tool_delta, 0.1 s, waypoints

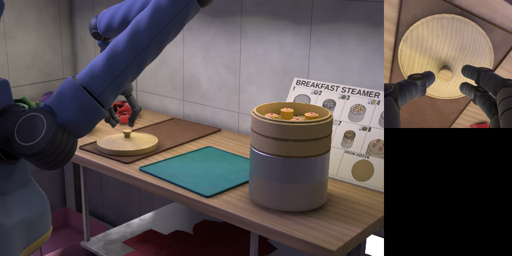R -244 527 1883, 8 98 20, -93 0 36, 40, tips 0 -32 177, 15 30 178, -15 30 178. Base. Camera 1455, 0 28 96, 100 0 0

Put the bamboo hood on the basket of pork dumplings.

R498501500500500501499t500500500i500500500m500500500 B500500500
